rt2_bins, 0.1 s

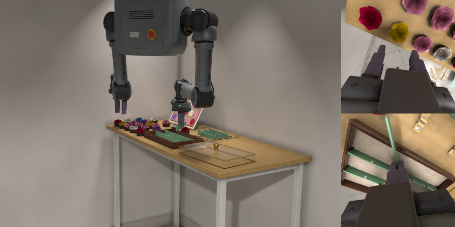R 300 10 861, 0 0 -100, 22 -97 0, 2. L 323 444 887, 0 0 -100, -20 -98 0, 50. Base. Camera -1684 -1130 1299, 84 51 -16, 52 -85 1

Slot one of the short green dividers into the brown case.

0 125 135 128 127 128 112 255 128 128 128 128 128 128 118 128 128 128
